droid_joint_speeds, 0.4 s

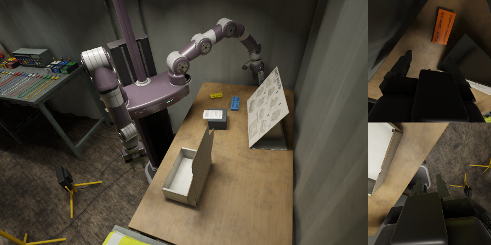R joints 2 43 -9 134 -21 12 19, 381 -215 150, 1 -8 -100, -1 -100 8, 34. L joints 88 68 -5 75 15 37 -23, 113 726 110, 16 10 -98, 96 -25 13, 87. Torso joints 779. Base. Camera 1035 -200 928, -69 26 -67, 46 88 -13

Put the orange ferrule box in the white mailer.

[0.00, 0.00, 0.00, 0.00, 0.00, 0.00, 0.00, 0.63, -0.13, 0.44, -0.09, -0.63, 0.21, 0.06, 0.01, 0.07, 0.000, 0.000, 0.000, 0.000]
